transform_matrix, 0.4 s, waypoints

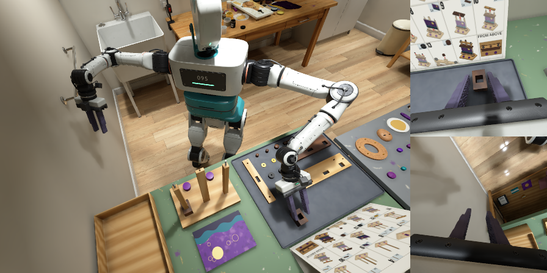R 396 -471 201, 34 0 -94, 0 100 0, 40. L 508 495 65, 50 42 -75, 65 -76 0, 46. Base. Camera 794 247 906, -54 -23 -81, -28 96 -8
right matrix: -0.940 0.001 0.341 0.396 0.001 1.000 0.001 -0.471 -0.341 0.001 -0.940 0.201; gripper: 0.040
left matrix: 0.575 0.647 0.502 0.508 0.489 -0.763 0.423 0.495 0.656 0.002 -0.755 0.065; gripper: 0.046
base: 0.000 0.000 0.000

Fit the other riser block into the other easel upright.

right matrix: -0.940 0.000 0.340 0.396 0.000 1.000 0.001 -0.471 -0.340 0.001 -0.940 0.201
left matrix: 0.574 0.646 0.503 0.509 0.489 -0.763 0.422 0.494 0.656 0.004 -0.755 0.034
